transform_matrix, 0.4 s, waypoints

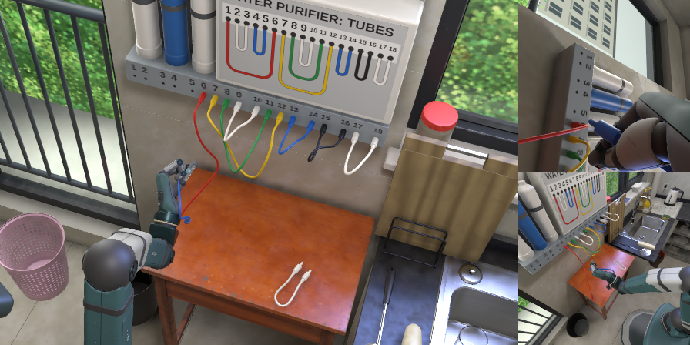R 600 78 353, 94 -34 8, 20 71 68, 0, tips 8 48 123, 18 43 123, 6 49 65. Base. Camera -333 -455 1649, 59 22 -78, 40 -91 4
matrix: 0.283 0.199 0.938 0.600 0.620 0.709 -0.337 0.078 -0.732 0.677 0.077 0.353; gripper: 0.000; thumb: 0.008 0.048 0.123; index: 0.018 0.043 0.123; middle: 0.006 0.049 0.065
base: 0.000 0.000 0.000

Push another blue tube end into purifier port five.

matrix: -0.025 0.531 0.847 0.601 0.600 0.686 -0.412 0.026 -0.799 0.498 -0.336 0.269; thumb: 0.018 0.071 0.114; index: 0.022 0.025 0.112; middle: 0.006 0.046 0.064
